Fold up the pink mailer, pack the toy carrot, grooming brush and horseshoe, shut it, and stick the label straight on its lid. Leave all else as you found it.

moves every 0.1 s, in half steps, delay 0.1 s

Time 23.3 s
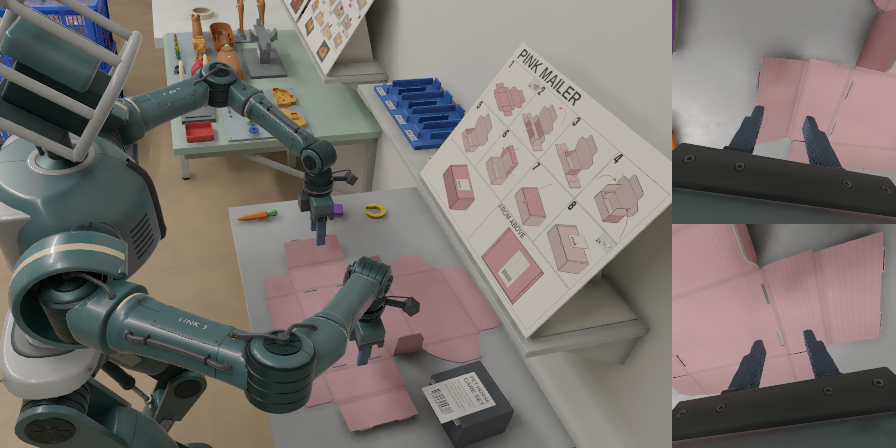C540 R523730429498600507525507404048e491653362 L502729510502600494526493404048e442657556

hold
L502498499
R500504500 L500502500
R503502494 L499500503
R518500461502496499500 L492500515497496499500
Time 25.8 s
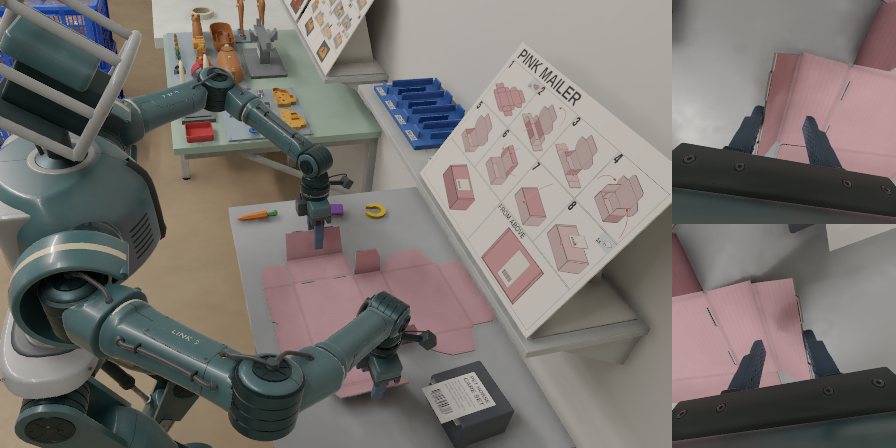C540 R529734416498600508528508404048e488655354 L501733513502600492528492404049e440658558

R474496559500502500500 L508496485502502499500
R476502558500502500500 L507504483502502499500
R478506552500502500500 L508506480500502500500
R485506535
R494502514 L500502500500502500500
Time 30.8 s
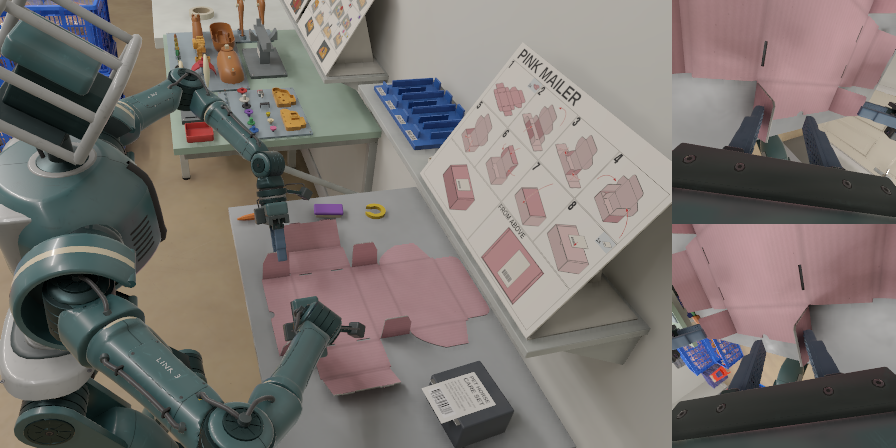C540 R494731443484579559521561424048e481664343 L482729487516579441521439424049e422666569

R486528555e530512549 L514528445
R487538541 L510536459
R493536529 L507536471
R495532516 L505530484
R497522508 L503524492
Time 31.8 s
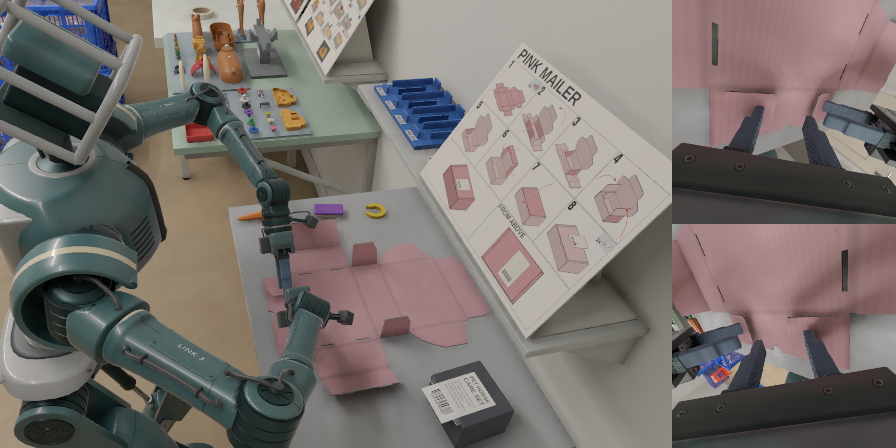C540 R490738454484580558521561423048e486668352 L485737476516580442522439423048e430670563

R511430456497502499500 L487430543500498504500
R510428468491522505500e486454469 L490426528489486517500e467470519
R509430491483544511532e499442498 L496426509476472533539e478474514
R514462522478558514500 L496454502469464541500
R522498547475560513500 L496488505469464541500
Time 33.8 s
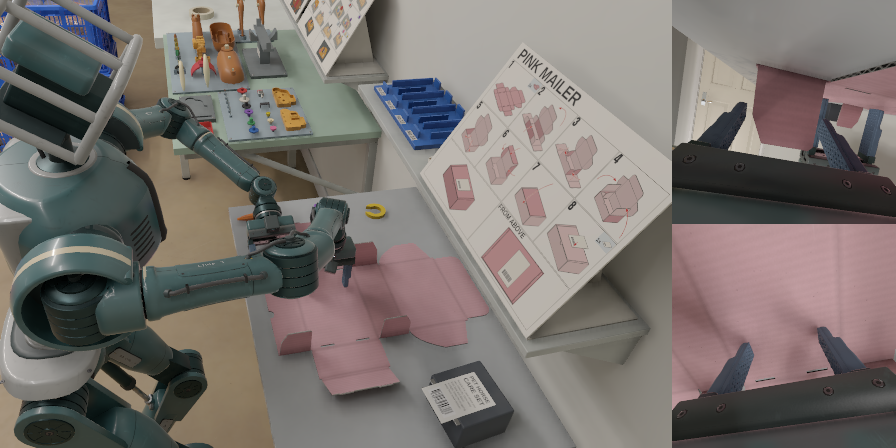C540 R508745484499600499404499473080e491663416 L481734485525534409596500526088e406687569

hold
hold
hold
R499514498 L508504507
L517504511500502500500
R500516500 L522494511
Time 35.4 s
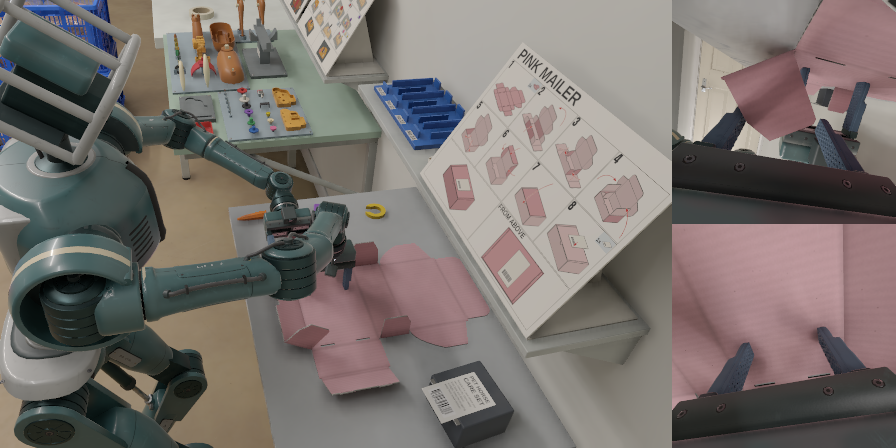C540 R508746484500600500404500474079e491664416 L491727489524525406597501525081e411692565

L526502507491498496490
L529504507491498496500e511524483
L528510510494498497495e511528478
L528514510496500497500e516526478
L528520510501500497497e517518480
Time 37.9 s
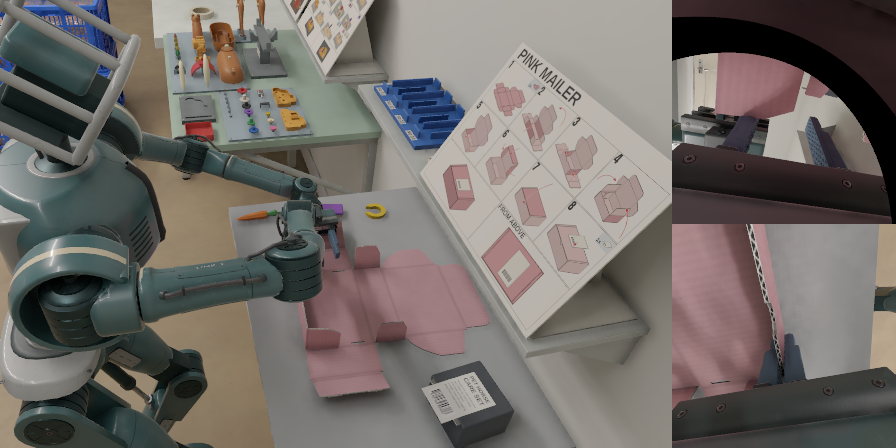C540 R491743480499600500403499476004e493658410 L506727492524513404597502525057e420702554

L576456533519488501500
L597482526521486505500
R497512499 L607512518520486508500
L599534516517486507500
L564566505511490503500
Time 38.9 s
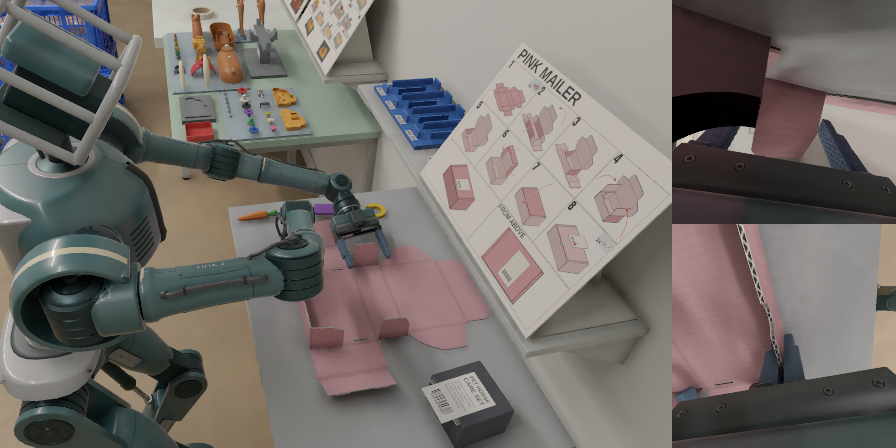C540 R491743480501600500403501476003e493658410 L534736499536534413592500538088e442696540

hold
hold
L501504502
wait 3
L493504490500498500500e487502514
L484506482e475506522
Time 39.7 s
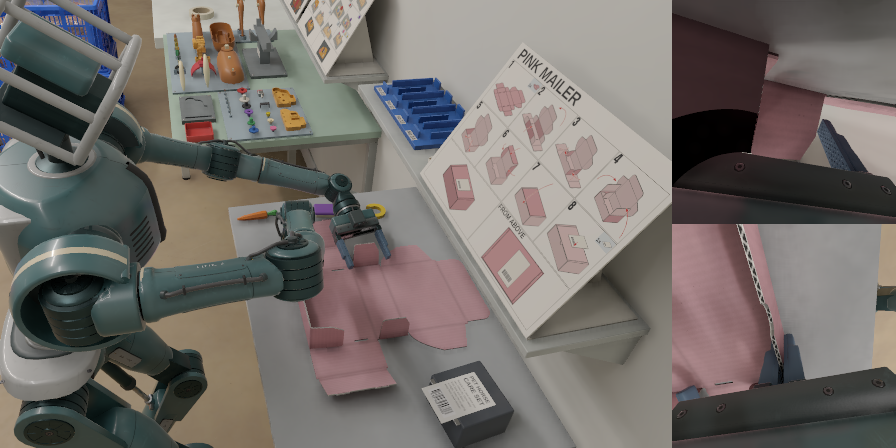C540 R491743480501600500403501476003e493658410 L534736499536535413592500539088e442696540

L478496484
L482482491
L479478495498504501500
L477478494498508501500
L472480494496510500500
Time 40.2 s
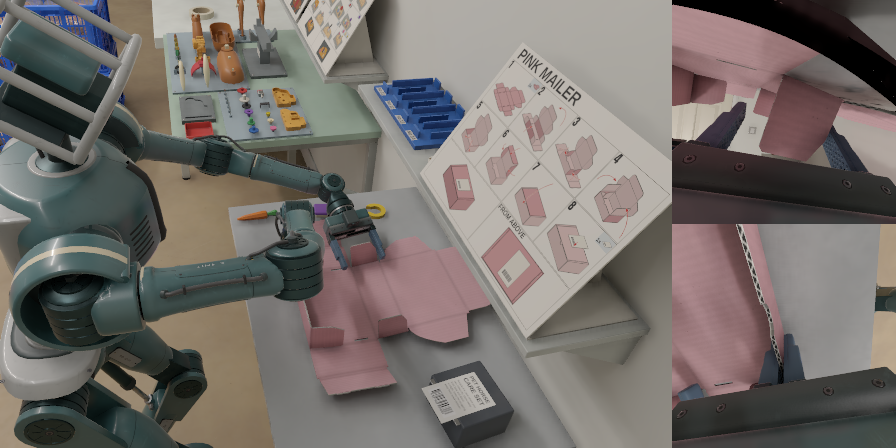C540 R490743480500600500403500475003e493658410 L529733496536534413592500539089e436696547

L469482493492512497500
L470486495487512498500
L474486493487512498491
L477488494485512497500
L477490494485512497486
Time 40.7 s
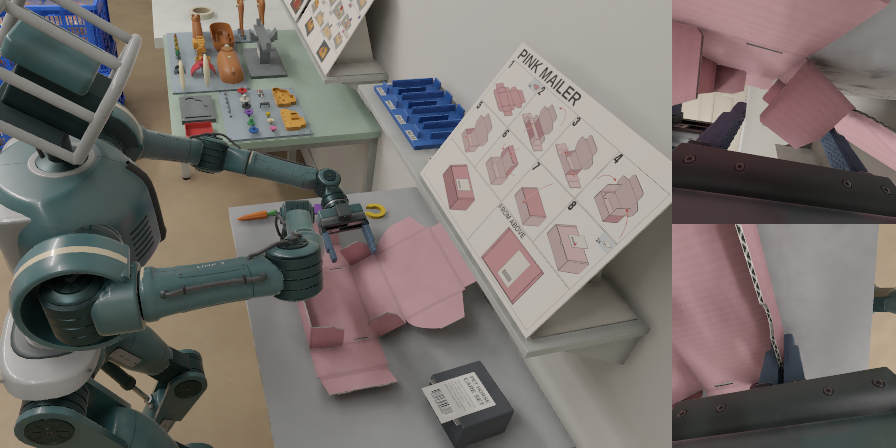C540 R490743480500600500403500475003e493658410 L524728496530528409595500531084e434697548

L475494495487510498500
L472500494490510498490
L474504493491508500500
L473508492491504500495
L473514492
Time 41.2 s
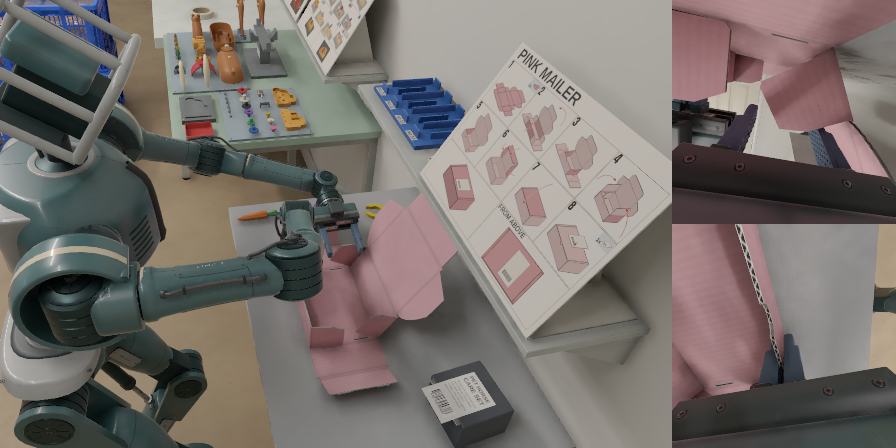C540 R490743480500600500403500475003e493658410 L518725495524516404597498524059e431700549

L471518493497502504500
L471522493
L471526493e477506512
L469528493e473506514
L468530494500500504490e473508512
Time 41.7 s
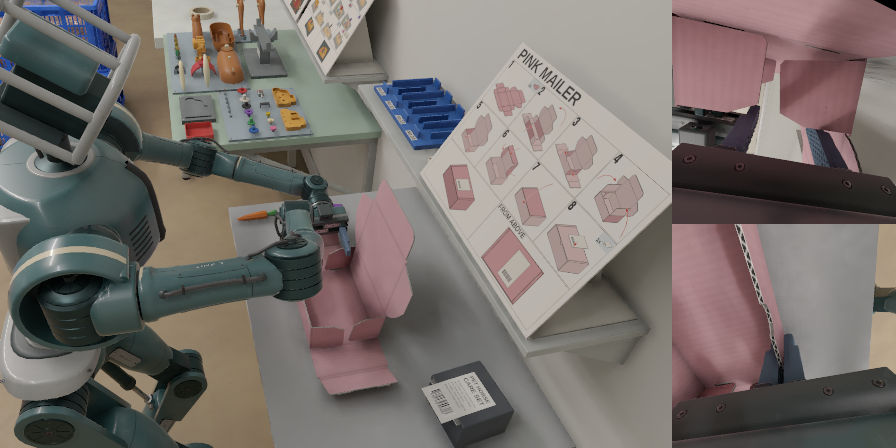C540 R490743480500600500403500475003e493658410 L511726493523513404597498523058e426702551

R502510499 L478530496
R502506499500500500523 L485530497
R502498499 L491530500
R503482501
R503452501e501464493 L494528501
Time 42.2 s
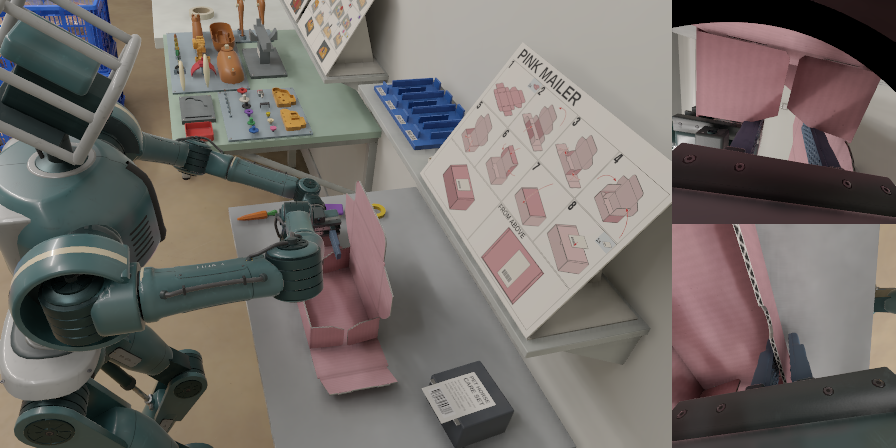C540 R490743480500600500403500475018e493658410 L508727492523512404597499523047e422703553

R505426497500496500500 L494528501504500503507
R521414471504486495500
R536420440511472490494
R550442415516460487500
R554468404518452486500
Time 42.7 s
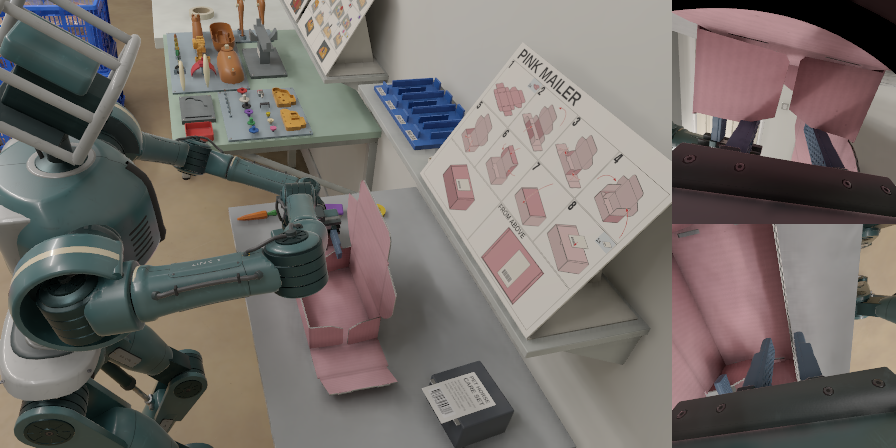C540 R494726474504600504406505465023e494646399 L508727492523512404597499523053e422703553

R554490397517448484500
R555498394517446484500e478504360
R553500395515446485500
R553500395515446485500
R551502394517446484500
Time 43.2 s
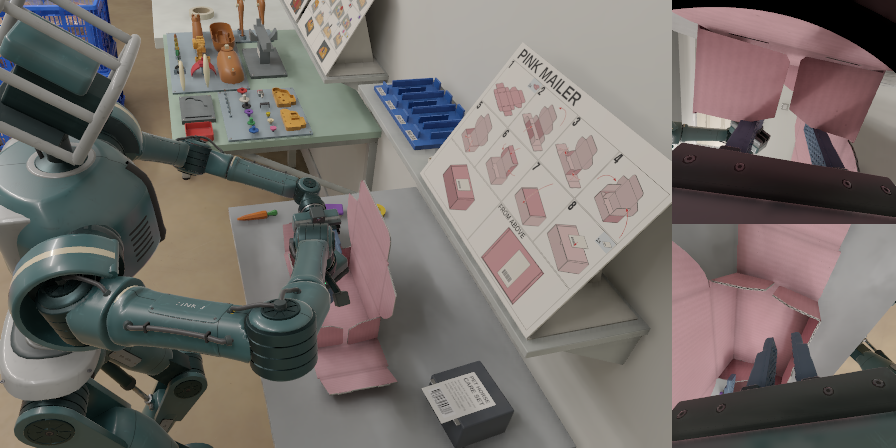C540 R507721447511596524434525430020e490645362 L508727492523513404597499523053e422702553

R551502394517446484500
R554504397517446484500
R555512399518450486480
R560526408521460489500
R564542415525470491500
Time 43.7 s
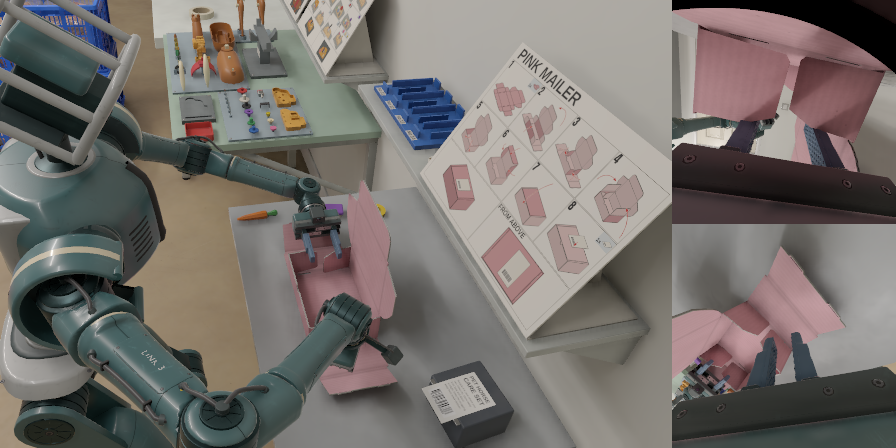C540 R522722416507588546480547414013e472656332 L507727492523513404597499523053e422702553

R568554424526478493500
R567556433525484496500
R543538462517490498500
hold
R503502501
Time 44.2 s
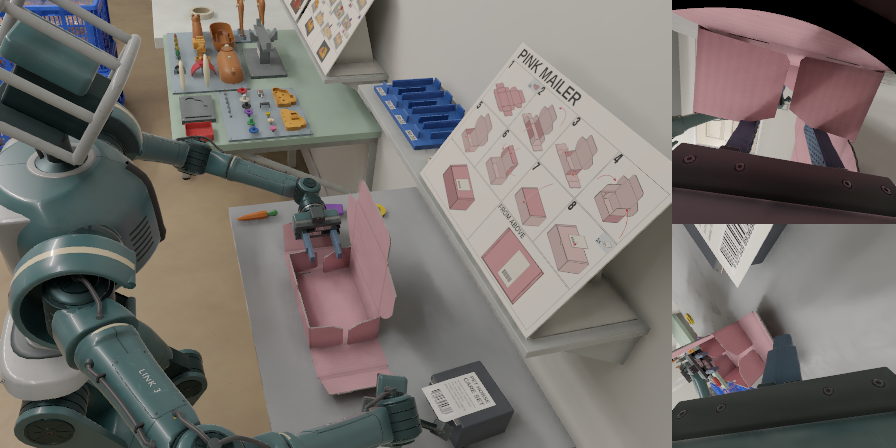C540 R535733400503578563494563423000e471665332 L508727492523513404597499523053e422702553

hold
R503506505
R501528524e515504515
R500552543500498500500e527514529
R497560547500496500500
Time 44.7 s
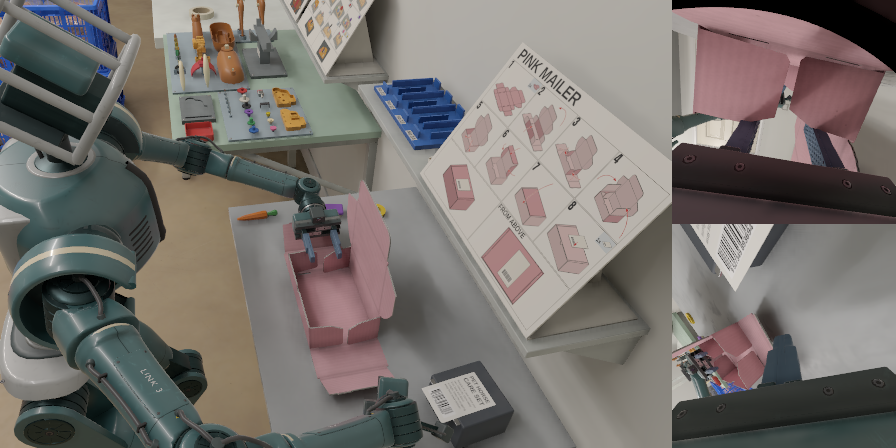C540 R535735402503577563494563423000e472665333 L507727492523513404597499523053e422702553

R495552541
R488530551505500502500
R486512564511502503500
R486502559511500503500
R489496544511500503500
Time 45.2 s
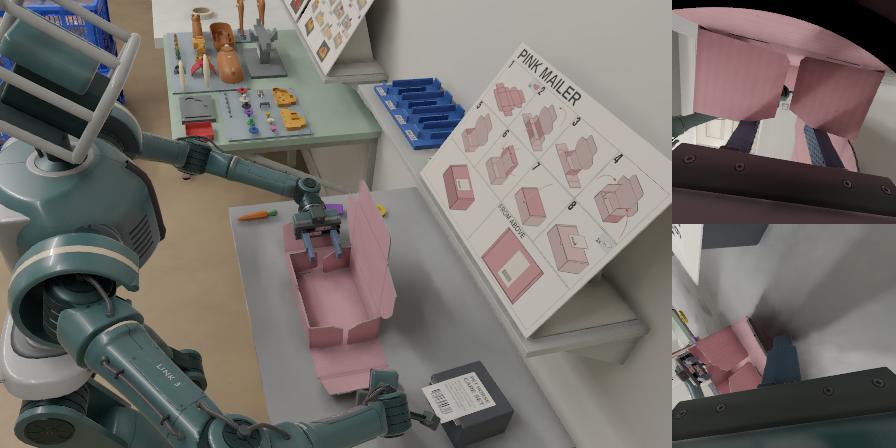C540 R533745415501575566495566425000e477670340 L508727492523513404597499523053e422702553

R485494540511500508500
R483486536512502510514
R481478537511502508500
R481474542510500506528
R486468546511500499500
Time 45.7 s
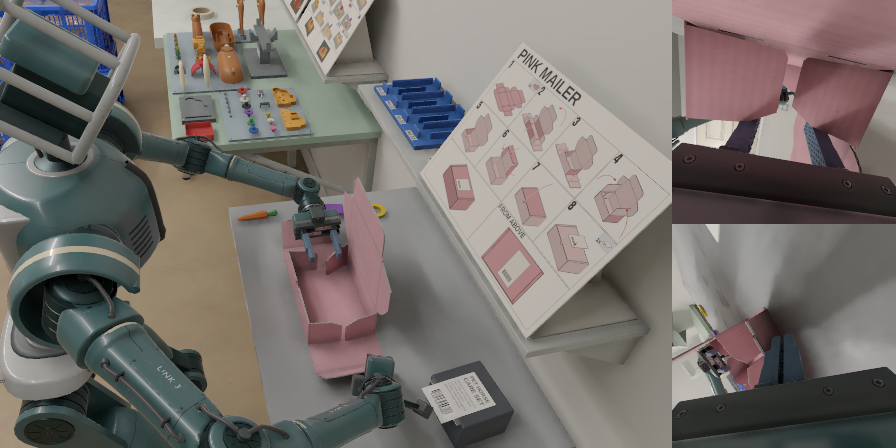C540 R530740424500567574490574433012e477671340 L507727492524513404597498524053e422702553

R488472547510500493526
R489474553510494485500e505498504
R493476560509488479510e508506511
R495482564507484474500e509518518
R497488558501484472500e510516519
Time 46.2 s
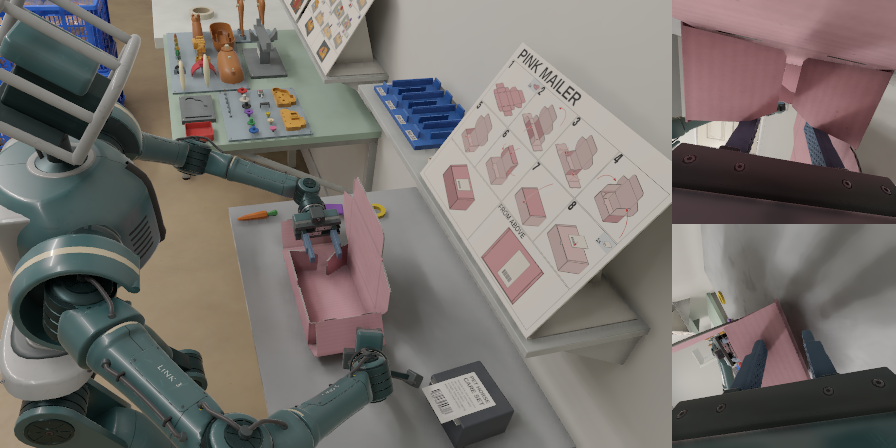C540 R527733436502561579500579439044e478672341 L508727492524513404597498524053e422703553

R498496539499488480500e511506517
hold
R502504504
hold
R502504504500500500497 L495528503
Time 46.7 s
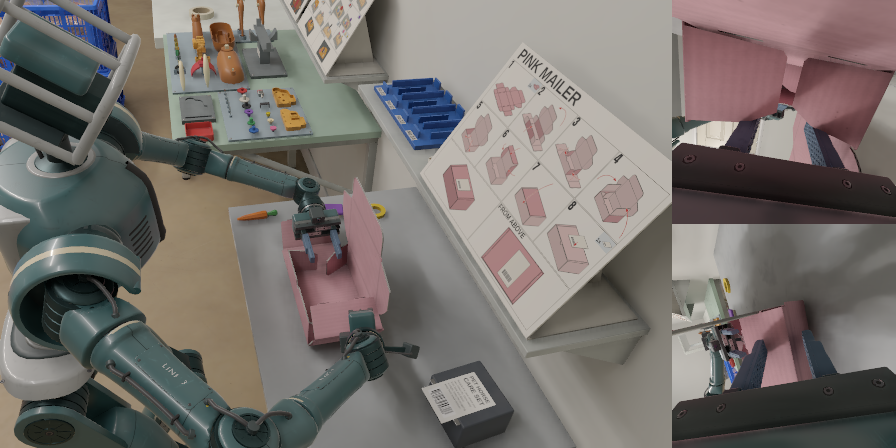C540 R526731444504560580516579441044e480673344 L507727492524513404597498524053e422703553

R498504513 L492530511
R494504523 L488530520
R495504521 L488530520
hold
R499504503498500501500
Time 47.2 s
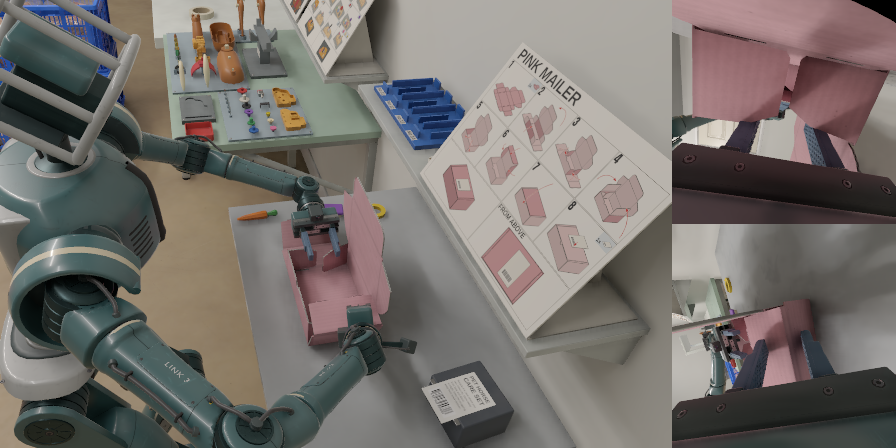C540 R525731447505559580516579441041e481674345 L506727494523513404597498523053e421702554

L495530507
hold
hold
hold
R495500521486504494500 L496532505502500504505
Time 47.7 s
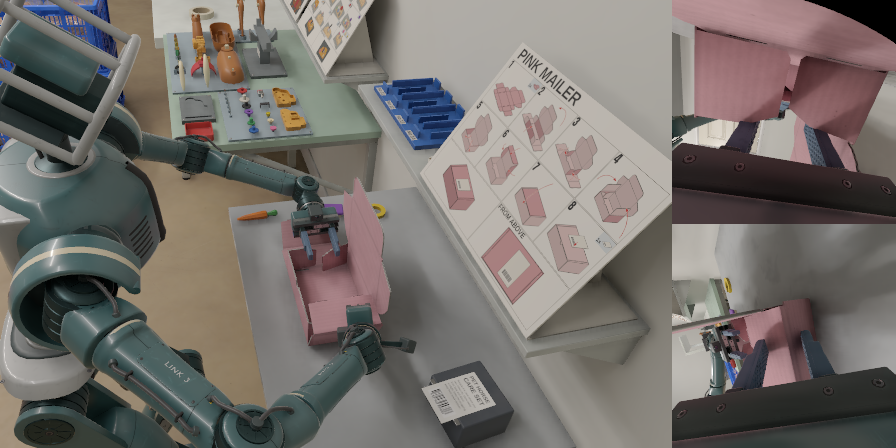C540 R525731447505559580516579441041e481673345 L506727494523513404597498523053e421702554

R493496538470510486495 L497532504
R494496535464512478500
R499500519466512477500 L496534502
R499502507465512476500
R501504506465512476505
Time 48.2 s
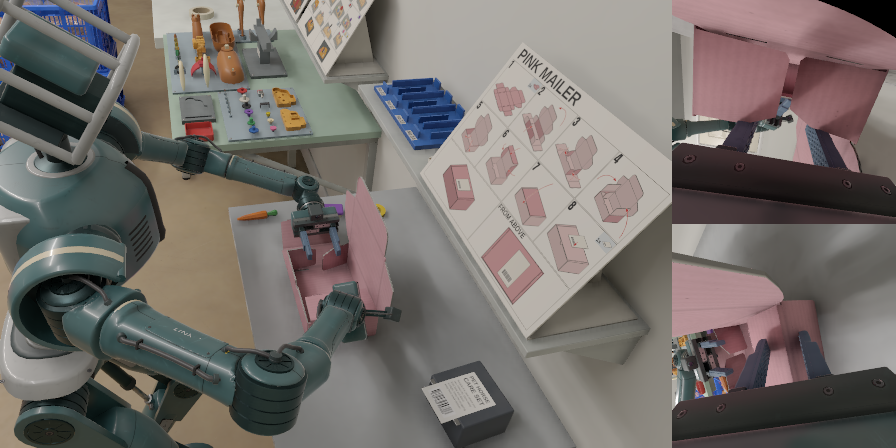C540 R524730453521576562521559422037e488656354 L506727494523512403597498523056e421702554

R502506508465510473500
R502508508465508473503
R502510508464508474500
R502510508463506477500
R501514506464504478500
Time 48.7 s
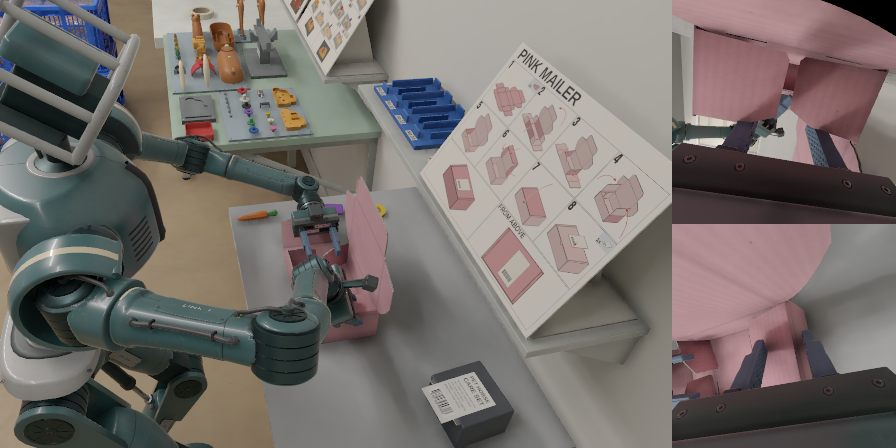C540 R523730454544583534524525406044e493650367 L506727494523512403597498523057e422702554

R502520504465502480500
R502524504473502487500
R501528502484500495500e503500541
R504530498e502508517
R504532495496500502497
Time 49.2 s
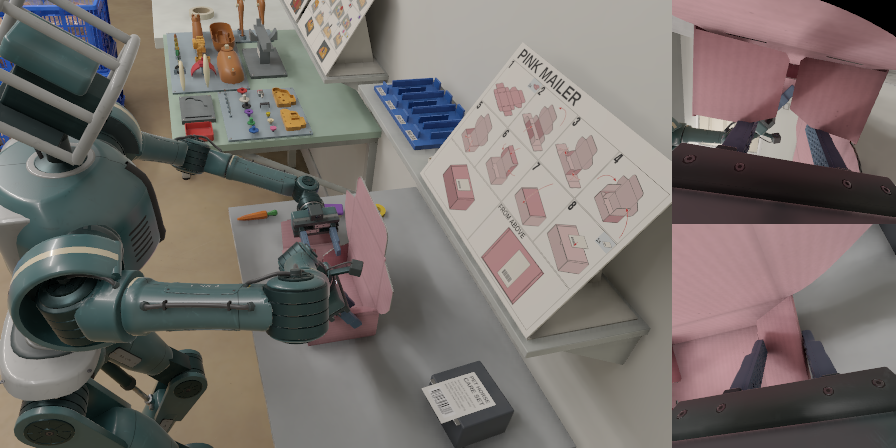C540 R523735455555582515525501403044e495649383 L506727494523512403597498523056e421702554

R505528493
R504524491500500500487
R506520490
R505518488500500500476
R506514490498500501500
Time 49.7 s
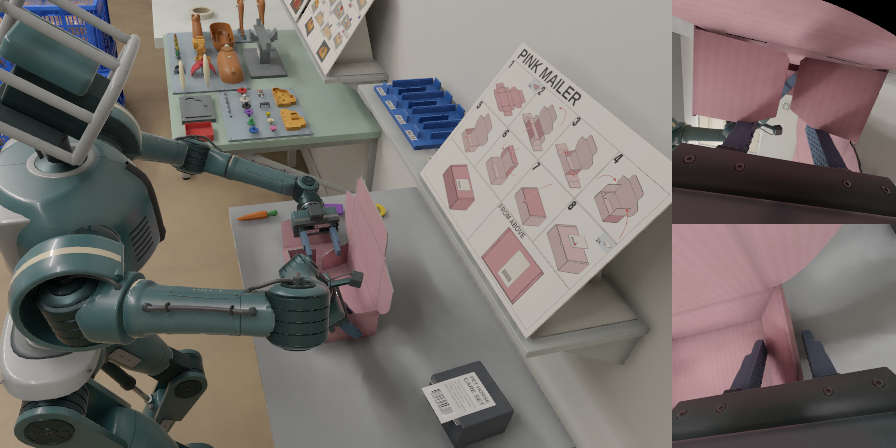C540 R523741453555583515525500403044e496652382 L506727494523512403597498523057e421702554

R507512487494502501460
R508510485
R507510487
R504516495
R504522500
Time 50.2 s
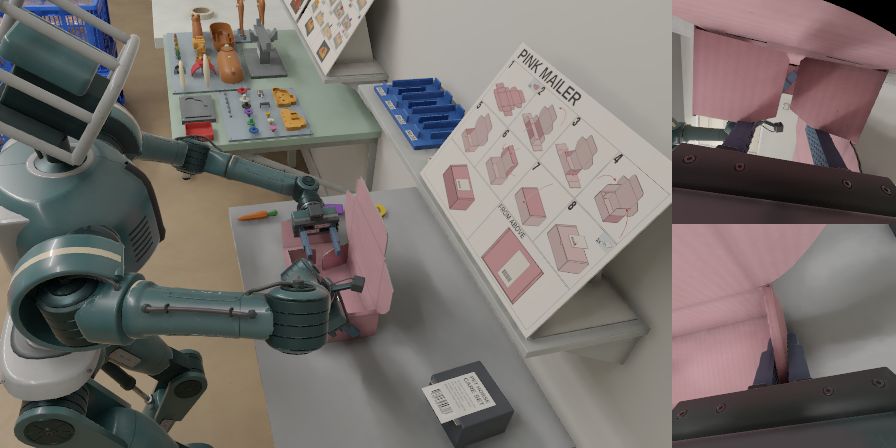C540 R524742451554583514525499403009e496653381 L506727494523512403597498523056e422702554

R504532500
R504540500
R504544500
R504546500497502499507
R503550501
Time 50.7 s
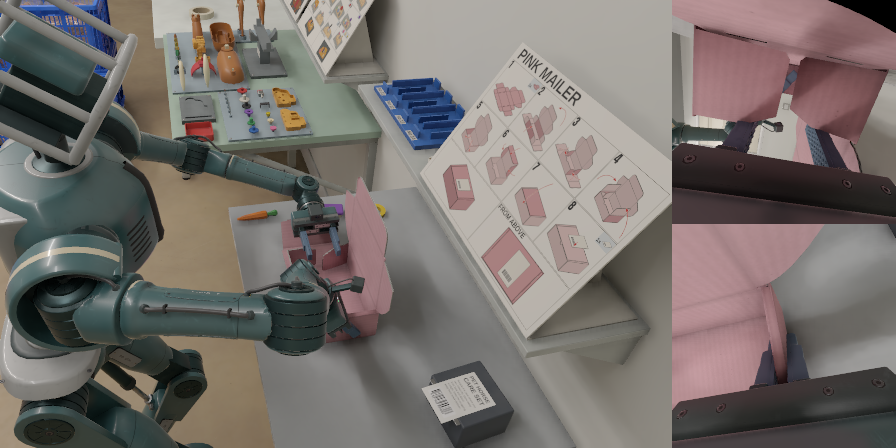C540 R524742451554583514525499403009e496654381 L506727494523512403597498523057e422702553

R503550501
R504544500
R504542500498502496509
hold
hold
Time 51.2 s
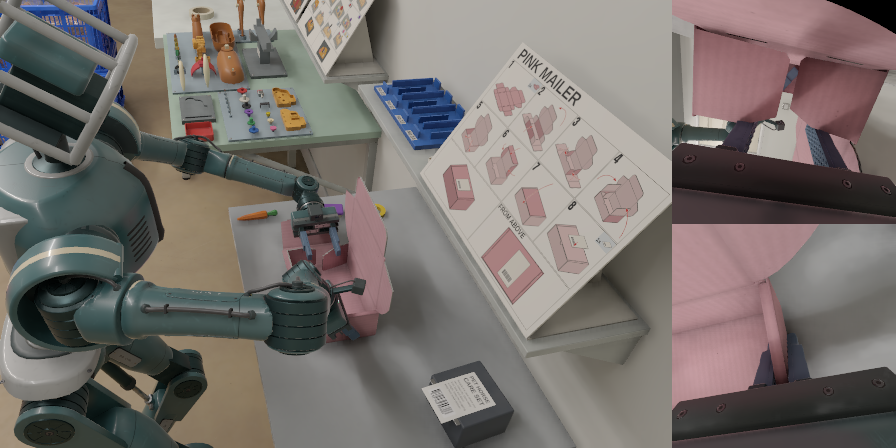C540 R524744450552584513525499403010e496654382 L506727494523512403597498523057e422702553

hold
R505526502499502494490 L499502498
R505514502 L496472502505500502463
R505512502 L483460541516508487500
L467466587528514472460
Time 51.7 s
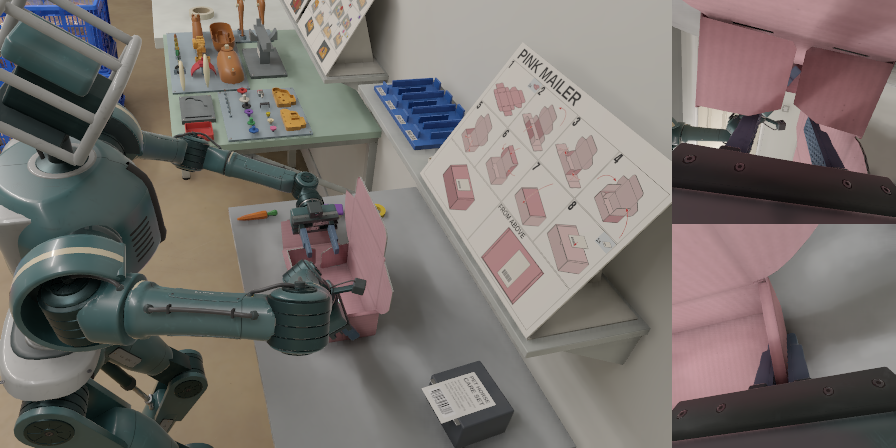C540 R523744450552585513525499403009e496654382 L505724494522516404597498522048e420701555

L462486608538520464460e475448543
L469498600542522460465e482450534
L481504589546524458500
L487512579546524458500
L493514573546524458500
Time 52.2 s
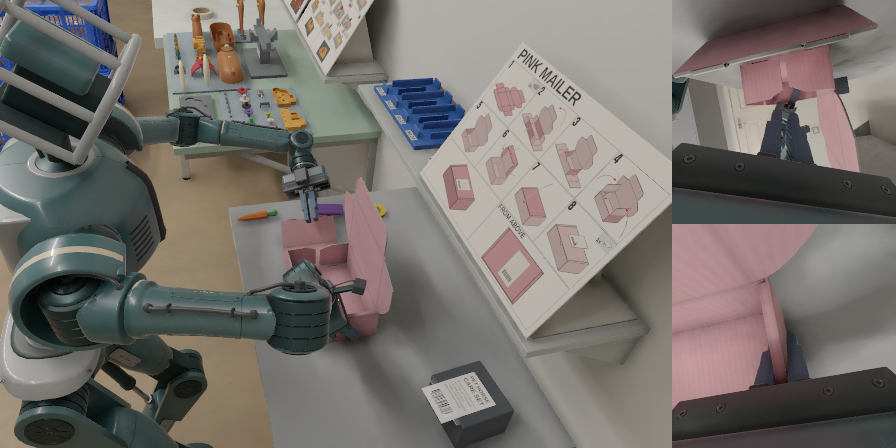C540 R524744450552585513525499403009e496654382 L498721519516543411592460497003e415690565

L494516571544524459500
L496514570544522459500
L496516570546522458500
L499514571545522456500
L501516567544522459500
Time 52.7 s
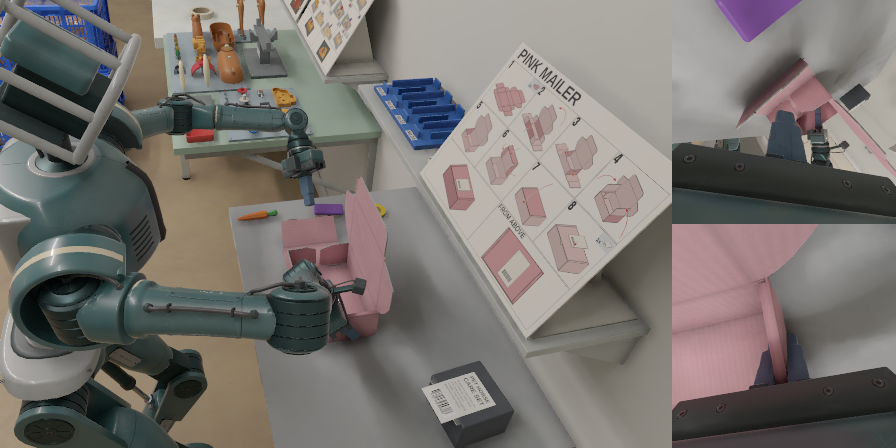C540 R524744451552585513525499403009e496654382 L496725538521568430566437459000e411684569

L509532547540520463500
L515546524532518470500
L512536510518510484500
hold
L501504502502500499500
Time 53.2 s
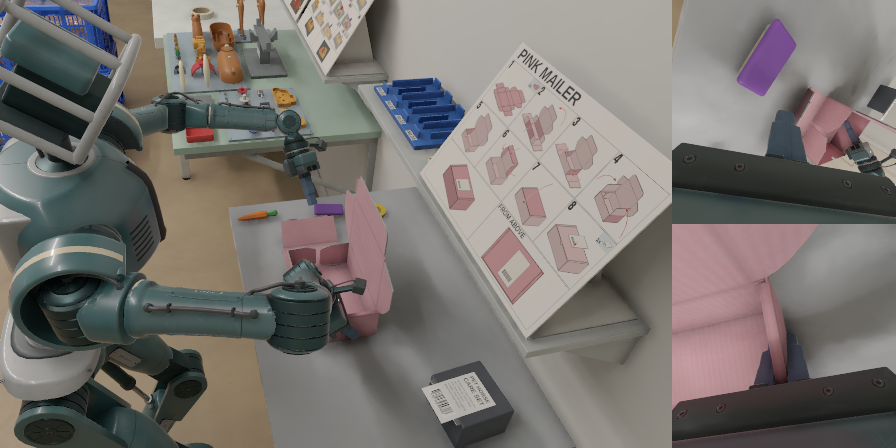C540 R524744451552585513525499403009e496654382 L499732547532578445541437434000e407683570

hold
hold
L511526478
L519552458e519518488
L518560452
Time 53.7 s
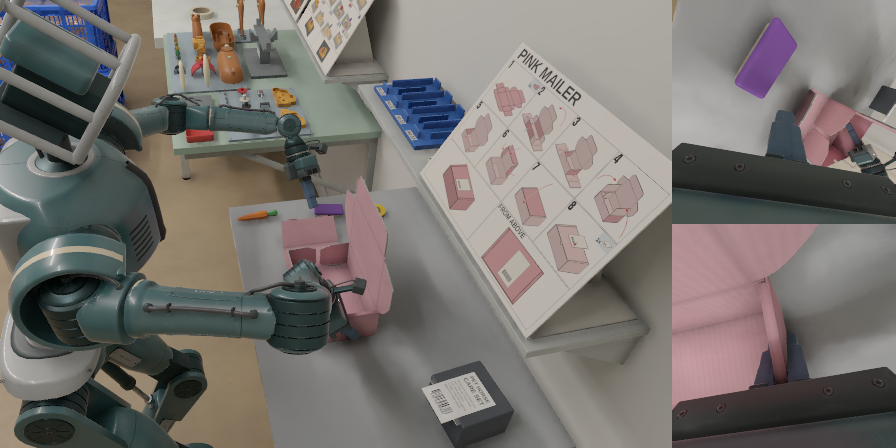C540 R524744451552585512525499403009e496654382 L500737542532578445541437434000e408686569

L514548463
L510530468495498498500
L509514470489498497500
L508502469487500498500
L510498468490500498500
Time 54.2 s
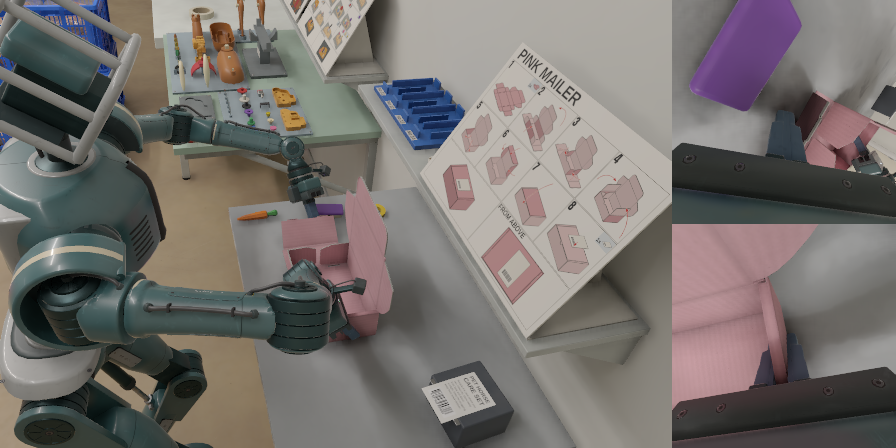C540 R524744451552585512525499403009e496653382 L503743534533574442541433438000e410689567

L507486471488498499500
L504476473485496501514
L504468473485496501500
L506466468487498498528
L508468460491500491500
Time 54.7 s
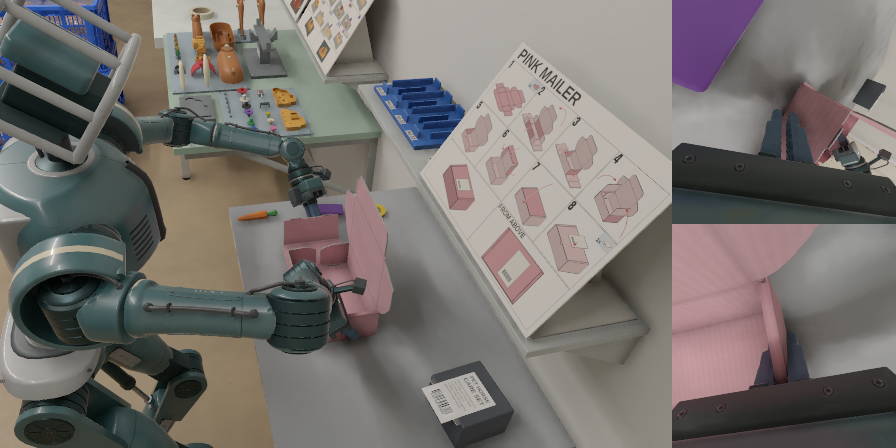C540 R524744451552585512525499403009e496653382 L504737526535567434542426447016e410691566

L512472453495500487526
L516478449500506482500
L523480445502512478510
L528484442508516476500
L528490445514518475500e524506490
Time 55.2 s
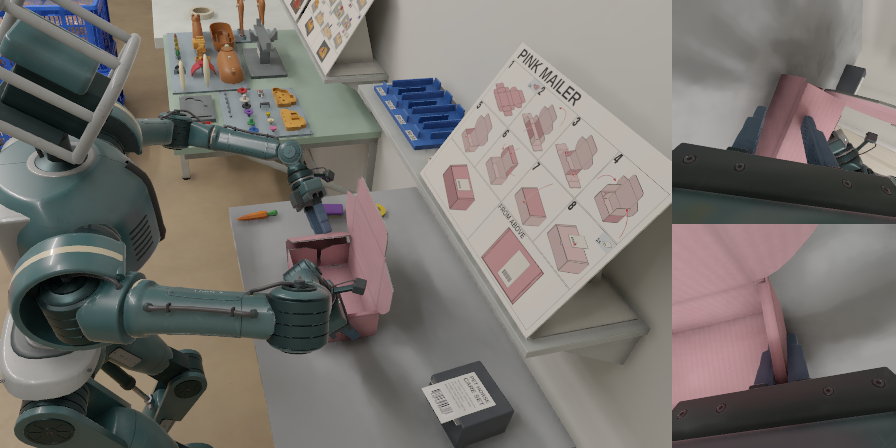C540 R524744450552585512524499403009e496654382 L508730513541560431525420445044e411693564

L520496465511512483500e518500495
L509502486505504493500
hold
hold
L508500485517496502500
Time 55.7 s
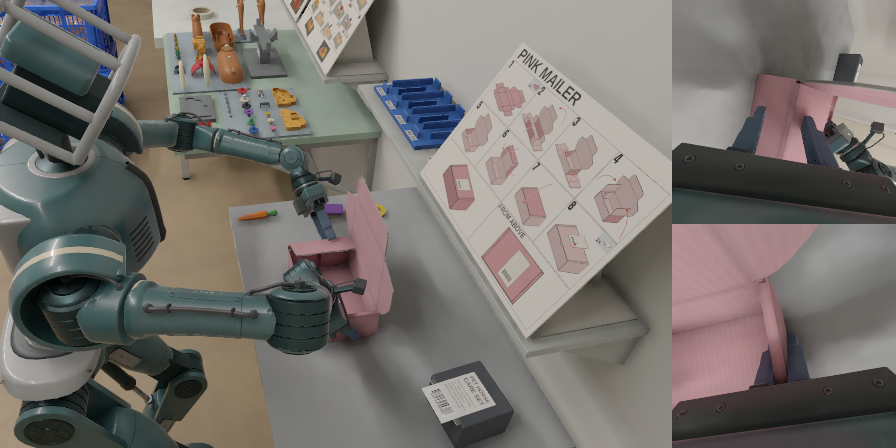C540 R524744450552585512524499403009e496654382 L510729508543559432515421441044e414693564

L513496468532492501491
L513496468540490499500
L507502483542488498497
L503506492544488497500
L503506492543490496503
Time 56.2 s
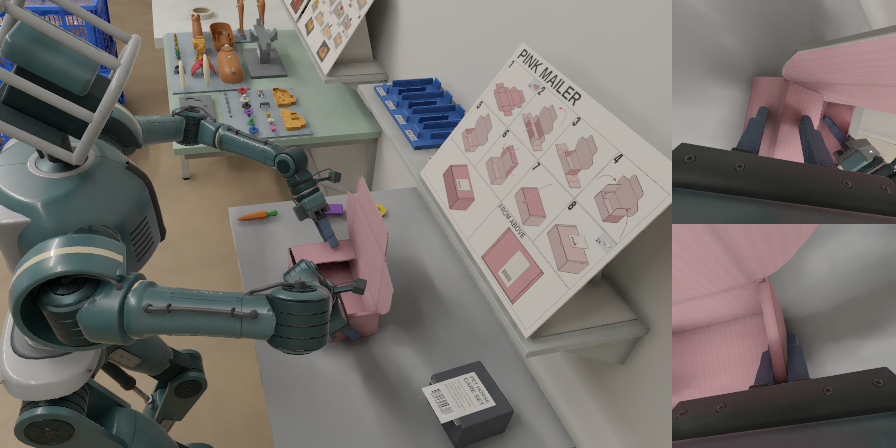C540 R524744450552585512524499403009e496654382 L512728502549577460521445419039e421687564

L503506492543492496500
L502508495543492496500
L503510492544494497500
L503512492542496498504
L503516492543498500500
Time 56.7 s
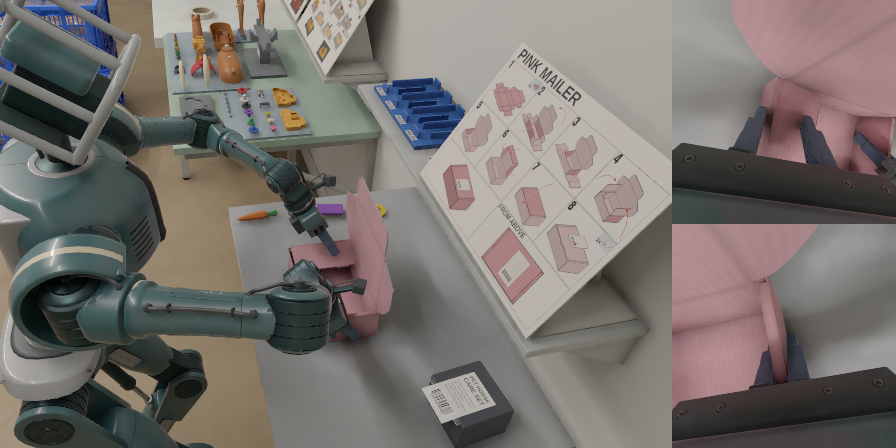C540 R524744450552585512525499403009e496654382 L512729501555583496525479405046e430687558

L501520497539500502500
L501526497527500504500e528500476
L502532499514500504500
L501534502
L498536505499502503494
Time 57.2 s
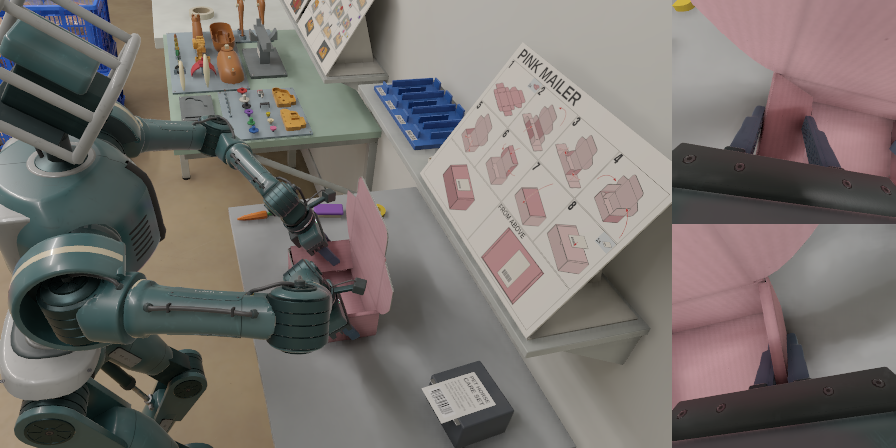C540 R524744450552585512525499403009e496653382 L512733500555582515526500403047e437687553

L497532508
L498526513501500502485
L498520514
L497516515501500502474
L498512514503500501500
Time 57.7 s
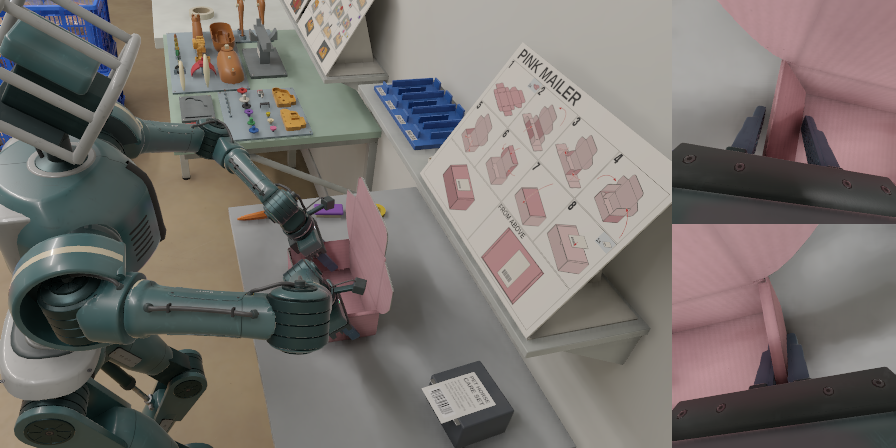C540 R524744451552585512525499403009e496653382 L511739502554583514525500403041e434689553

L499510516505498502464
L499508512
L500510504
L502516499
L502524495
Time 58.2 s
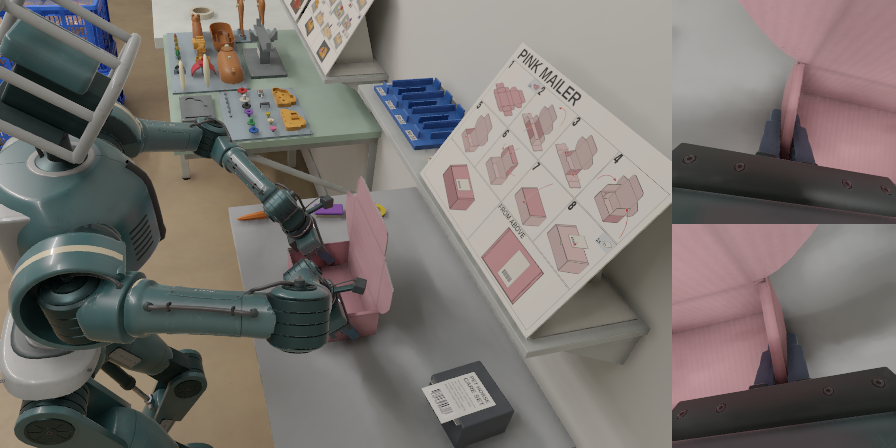C540 R524744451552585512525499403009e496654382 L511740505554583515525501403009e433690554

L502534495
L502542495
L502546495
L502548495502500504507
L502552495
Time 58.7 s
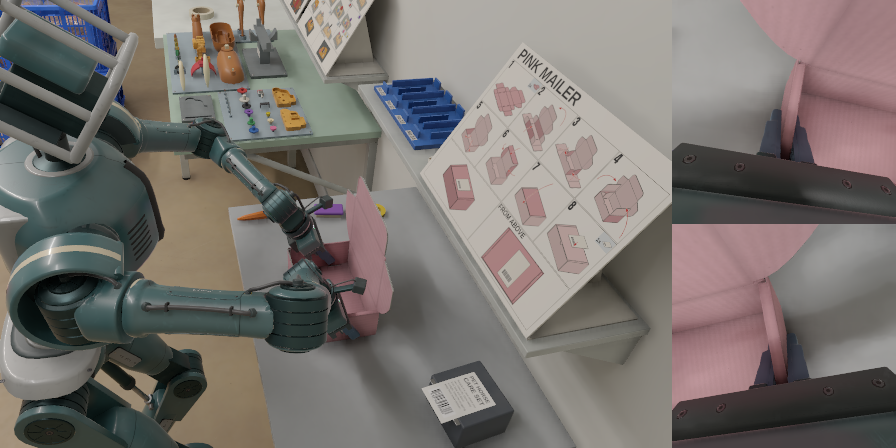C540 R524744451552585512525499403009e496654382 L511740505555582515525501403008e433690554

L502548495
L502544495503502501500
L502540495502502499509
hold
hold
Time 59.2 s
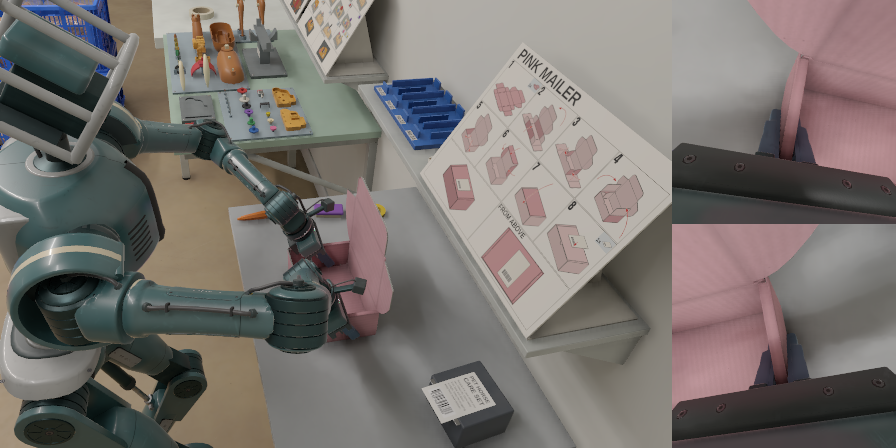C540 R524744451552585512525499403009e496654382 L511742505553584514525501403010e433691554

hold
R506504499500500491527 L503518496504500495526
R504490500 L503494496e504494500
R504446500501500493500 L504450495e510476506
R504404498503504496540 L501404497502498495534e511460512
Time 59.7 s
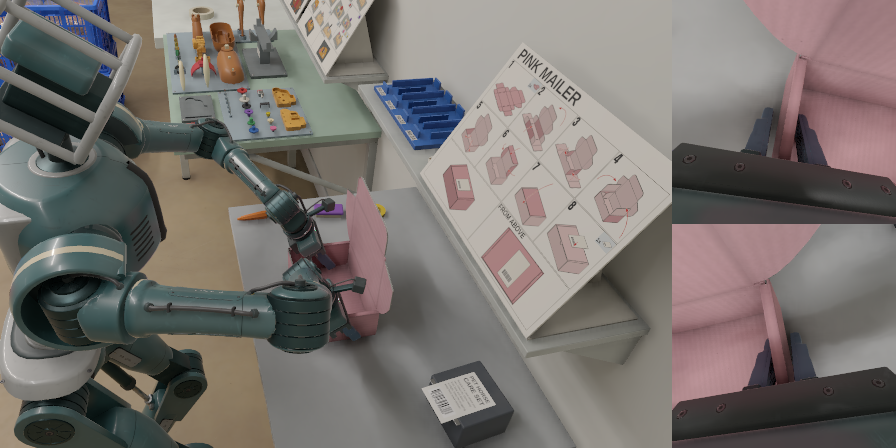C540 R524743450553584512525498403022e496653382 L511741505552584515524502403032e433690554

R500394487510518511540 L475390513500498500500
R496416475517534527540 L447412528498498505500
R495444469521544536540 L420452542497498508500
R496464466522546538532 L400482550497496511500
R496476466522546538500 L387500557496496514500
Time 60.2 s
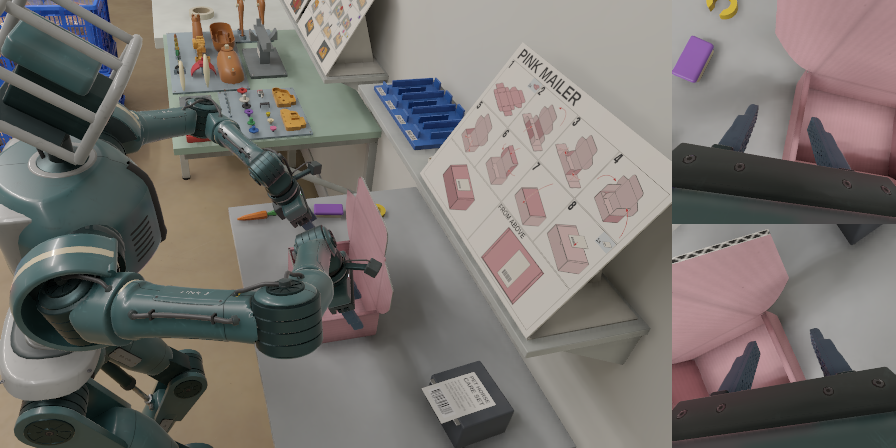C540 R523721445539591511498513401067e492641371 L499720511550586514526501403062e429680562

R497482468522546538500 L386504558494496514500
R495486469522546538500e487506457 L385504556494496514500
R495486469522546538500 L387506557494496514500
R496484471523546540500 L397516566495496516500
R496484471523546540500 L409530577493494517500
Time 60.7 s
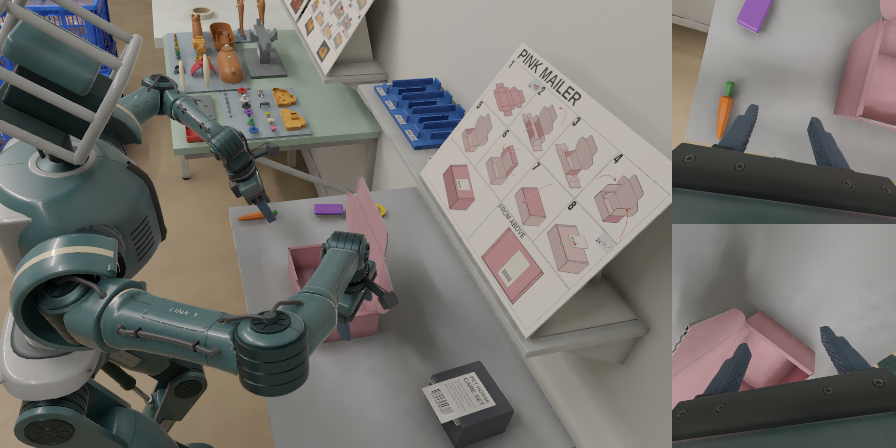C540 R522716437513597520452524416086e489643359 L470721526539591512529500404062e401673574

R499484471522546538500 L435546586493494517500
R497484472522546538500 L458556588493494517500
R498484474522546538500 L480542560
R499482476521546541500
R498484479518544543500 L499502503501500502500
